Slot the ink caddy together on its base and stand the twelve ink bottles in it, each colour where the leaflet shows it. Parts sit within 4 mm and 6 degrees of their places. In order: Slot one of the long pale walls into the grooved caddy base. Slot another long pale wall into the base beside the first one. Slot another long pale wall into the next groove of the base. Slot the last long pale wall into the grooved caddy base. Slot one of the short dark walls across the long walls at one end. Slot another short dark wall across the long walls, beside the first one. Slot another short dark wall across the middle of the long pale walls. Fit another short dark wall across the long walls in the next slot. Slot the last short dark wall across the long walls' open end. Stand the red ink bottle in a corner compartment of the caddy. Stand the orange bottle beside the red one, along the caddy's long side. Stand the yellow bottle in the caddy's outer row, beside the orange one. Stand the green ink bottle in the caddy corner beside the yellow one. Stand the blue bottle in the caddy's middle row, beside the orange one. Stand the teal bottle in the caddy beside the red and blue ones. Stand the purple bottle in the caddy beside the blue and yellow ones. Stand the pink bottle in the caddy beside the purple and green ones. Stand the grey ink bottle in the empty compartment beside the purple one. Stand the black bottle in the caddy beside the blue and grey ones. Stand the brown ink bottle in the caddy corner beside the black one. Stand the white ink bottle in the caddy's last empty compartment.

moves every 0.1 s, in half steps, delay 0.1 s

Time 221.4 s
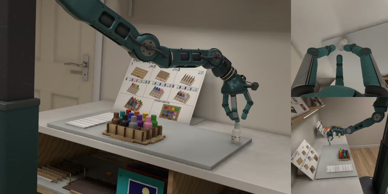C510 R591575590524597504404524484027t500479653i519511652m481511652e500516559

R498500498
hold
hold
hold
R500514498
R500530498t500503500i498499500m502499500
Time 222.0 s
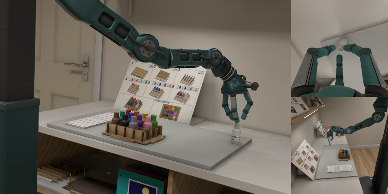C510 R591575590524597504404524484027t500479653i519511652m481511652e500517559

R498536498t500506500i496498500m504498500
R500530500
R500518500t500506500i496498500m504497500
Rt500506500i496498500m505497500
Rt500502499i499499499m501499499
